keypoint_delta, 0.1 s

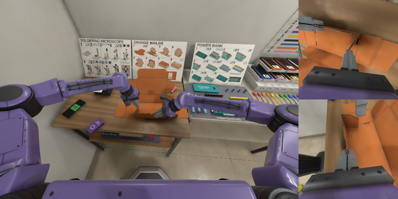R 43 565 327, -67 74 2, 2 0 100, 7. L -77 542 388, 32 95 0, -95 32 2, 0. Base. Head 0 52. Camera 1435, 0 78 62, 100 0 0

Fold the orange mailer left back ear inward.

R499500500500500506500501493 L430496526547482500544475500 B500500500 E500500
